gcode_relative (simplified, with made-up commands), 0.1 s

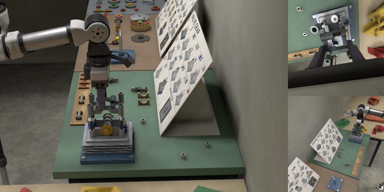R 641 -345 171, 0 0 -100, 1 -100 0, 58. Base. Camera 749 -1532 890, 1 86 -51, 100 -2 -1

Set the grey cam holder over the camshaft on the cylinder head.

G91 G1 X0.0 Y0.0 Z0.0 A0.0 B0.0 C0.0 S47.8
